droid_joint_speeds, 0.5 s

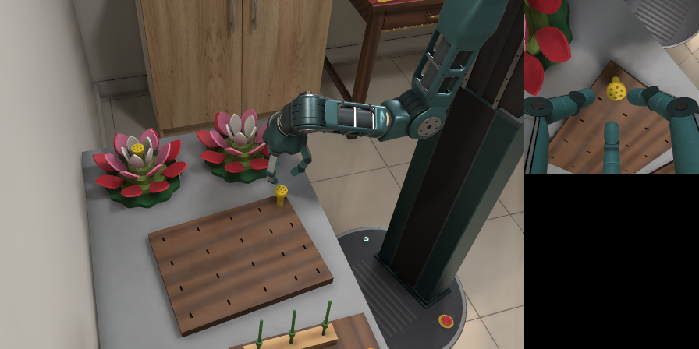R joints 18 1 108 -39 -96 -112, 363 -165 135, 0 -1 -100, 8 100 -1, 43, tips 0 -30 152, 25 15 153, -26 15 153. Torso joints 779. Base. Camera 913 504 1057, -40 -55 -74, -83 56 3

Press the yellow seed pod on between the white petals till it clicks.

[-0.05, -0.02, -0.18, 0.00, 0.13, 0.16, 0.71, 0.000, 0.000, 0.000, 0.000, 0.000, 0.000, 0.000, 0.000, 0.000, 0.000, 0.000, 0.000, 0.000]
